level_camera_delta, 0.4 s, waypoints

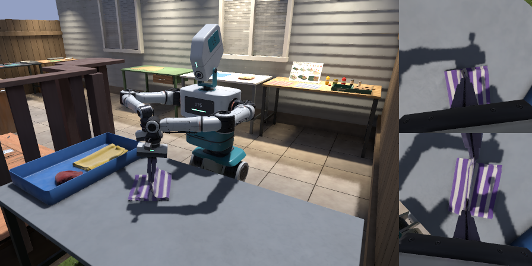R -238 633 1226, 12 99 -8, -99 11 -7, 3. L -223 634 1049, -10 99 -2, -99 -11 -7, 3. Base. Camera 739, 0 37 93, 100 1 0

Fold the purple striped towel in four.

R442557497498500495497 L443555497496500512497 B500500500
